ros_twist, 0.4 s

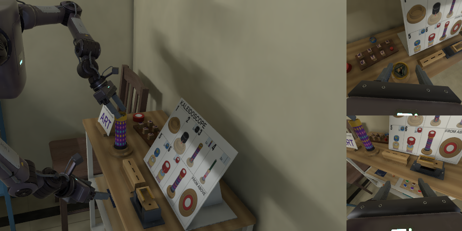R 349 -271 92, 65 50 -57, 60 -80 0, 76. L 464 84 192, 57 -23 -79, -37 -93 0, 63. Base. Camera 321 -1209 818, 24 87 -44, 97 -24 6

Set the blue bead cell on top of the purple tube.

right_twist: {linear: {x: 0.000, y: 0.000, z: 0.000}, angular: {x: 0.00, y: 0.00, z: 0.00}}
right_gripper: {position: 0.076}
left_twist: {linear: {x: 0.040, y: 0.019, z: 0.026}, angular: {x: 0.00, y: -0.02, z: 0.06}}
left_gripper: {position: 0.063}
cmd_vel: {linear: {x: 0.000, y: 0.000}, angular: {z: 0.000}}
